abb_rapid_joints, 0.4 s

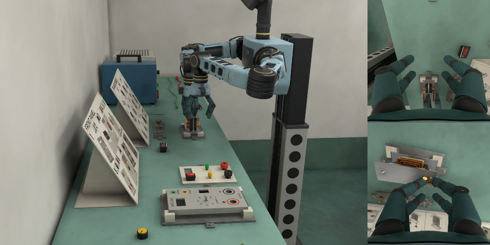R joints 83 10 -89 98 83 -90 -12, 382 52 110, 0 1 -100, -18 98 1, 9, tips 19 -11 131, 19 14 132, -19 15 131, -19 -15 131. L joints 76 70 -72 132 -90 97 61, 363 236 161, 0 0 -100, 100 -1 0, 55, tips 19 36 131, 19 -35 131, -19 -35 131, -19 36 131. Torso joints 725. Base. Camera 581 1778 635, -9 -95 -31, -100 10 1
T_ROB_R: MoveAbsJ [83.0,9.7,-89.0,98.4,82.9,-90.4,-11.8], vmax, fine, tool0;
T_ROB_R: g_MoveTo 8.9;
T_ROB_R: Set_thumb [18.5,-11.4,131.1];
T_ROB_R: Set_index [18.6,13.7,131.7];
T_ROB_R: Set_middle [-18.6,15.3,131.2];
T_ROB_R: Set_ring [-18.6,-14.7,130.8];
T_ROB_L: MoveAbsJ [76.5,69.9,-71.7,131.6,-90.1,97.2,60.6], vmax, fine, tool0;
T_ROB_L: g_MoveTo 55.3;
T_ROB_L: Set_thumb [18.6,36.0,130.5];
T_ROB_L: Set_index [18.6,-35.4,130.9];
T_ROB_L: Set_middle [-18.6,-35.3,130.7];
T_ROB_L: Set_ring [-18.6,35.8,131.0];
Set_torso [725.2];
Set_base [0.0,0.0,0.0];

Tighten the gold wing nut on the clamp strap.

T_ROB_R: MoveAbsJ [82.4,10.5,-88.5,99.2,82.4,-91.1,0.2], vmax, fine, tool0;
T_ROB_R: g_MoveTo 0.0;
T_ROB_R: Set_thumb [18.5,-9.3,130.3];
T_ROB_R: Set_index [18.6,8.4,130.1];
T_ROB_R: Set_middle [-18.6,15.5,130.8];
T_ROB_R: Set_ring [-18.6,-15.0,130.9];
T_ROB_L: g_MoveTo 56.0;
T_ROB_L: Set_thumb [18.6,36.2,130.5];
T_ROB_L: Set_index [18.6,-35.8,131.0];
T_ROB_L: Set_middle [-18.6,-35.6,130.7];
T_ROB_L: Set_ring [-18.6,36.4,131.0];
Set_base [0.0,-0.2,0.0];
